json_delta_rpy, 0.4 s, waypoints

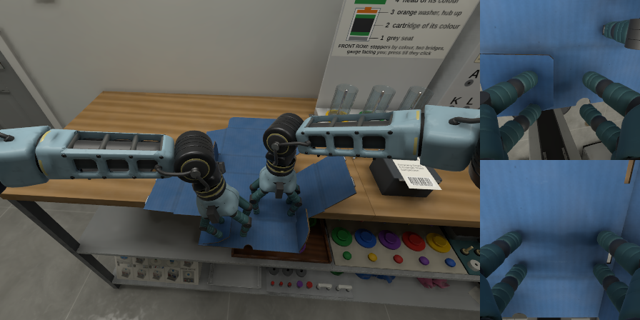R 477 -57 858, -4 0 -100, 0 -100 0, 68, tips 18 -42 131, 19 42 131, -19 42 131, -19 -42 132. L 401 45 876, -1 -25 -97, 0 -97 25, 40, tips 18 28 131, 19 -28 131, -19 -27 131, -19 28 131. Base. Camera 133 6 1349, 72 5 -70, 7 -100 0

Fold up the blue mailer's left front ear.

{"right": {"position": {"x": -0.4, "y": -0.2, "z": -5.7}, "rotation": {"roll": 0.2, "pitch": 0.6, "yaw": 0.0}, "grip": 0.60, "thumb": {"thumb_x": 0.0, "thumb_y": 0.0, "thumb_z": 0.3}, "index": {"index_x": 0.0, "index_y": -1.0, "index_z": 0.2}, "middle": {"middle_x": 0.0, "middle_y": -0.3, "middle_z": 0.4}, "ring": {"ring_x": 0.0, "ring_y": 0.3, "ring_z": -0.5}}, "left": {"position": {"x": 1.2, "y": -4.7, "z": -9.1}, "rotation": {"roll": 0.8, "pitch": -0.1, "yaw": 0.0}, "grip": 0.35, "index": {"index_x": 0.0, "index_y": 0.9, "index_z": -0.2}, "middle": {"middle_x": 0.0, "middle_y": -1.0, "middle_z": 0.0}, "ring": {"ring_x": 0.0, "ring_y": 0.4, "ring_z": -0.1}}, "base": {"forward": -0.6, "left": -0.9, "turn_left": 0.0}}
